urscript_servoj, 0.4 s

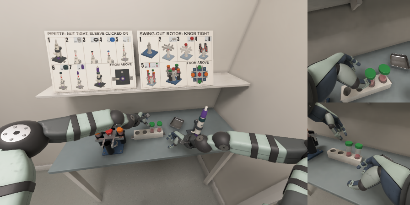R joints 125 71 40 133 21 22 -20, 461 -175 92, 11 64 -76, 98 -18 -1, 27, tips 12 12 105, 13 66 105, 5 36 62, -8 34 55. L joints 114 13 62 91 32 14 7, 591 -77 148, 6 -60 -80, -100 -8 -1, 31, tips 13 -9 104, 13 -69 106, 5 -37 62, -8 -34 55. Torso joints 642. Base. Head -12 35. Camera 140 -20 612, 80 -17 -58, -21 -98 0
servoj([2.1871, 1.2316, 0.6956, 2.3128, 0.3612, 0.3815, -0.3555]) # right
rq_move(170) # right
set_thumb([0.012, 0.012, 0.105]) # right
set_index([0.013, 0.066, 0.105]) # right
set_middle([0.005, 0.036, 0.062]) # right
set_ring([-0.008, 0.034, 0.055]) # right
servoj([1.9929, 0.2219, 1.0849, 1.5844, 0.5563, 0.2431, 0.1309]) # left
rq_move(156) # left
set_thumb([0.013, -0.009, 0.104]) # left
set_index([0.013, -0.069, 0.106]) # left
set_middle([0.005, -0.037, 0.062]) # left
set_ring([-0.008, -0.034, 0.055]) # left
set_torso([0.642])
set_base([0.000, 0.000, 0.0000])
set_head([-0.2090, 0.6120])

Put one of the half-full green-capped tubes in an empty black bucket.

servoj([2.1876, 1.2310, 0.6958, 2.3140, 0.3618, 0.3828, -0.3545]) # right
rq_move(169) # right
set_thumb([0.012, 0.011, 0.105]) # right
servoj([1.9303, 0.1538, 1.0654, 1.5267, 0.5222, 0.2820, 0.1281]) # left
rq_move(178) # left
set_thumb([0.013, -0.014, 0.104]) # left
set_index([0.013, -0.064, 0.105]) # left
set_middle([0.005, -0.037, 0.063]) # left
set_head([-0.2106, 0.6144])
